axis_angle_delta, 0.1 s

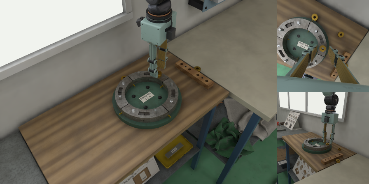R 39 -748 916, 0 0 -100, -96 -27 0, 52. Base. Camera 554 -224 1585, -41 -53 -74, -76 65 -5

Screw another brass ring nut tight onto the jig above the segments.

position: -0.5 -0.6 1.0; rotation: 0.00 0.00 1.00 15.3
base: 0.0 0.0 0.0
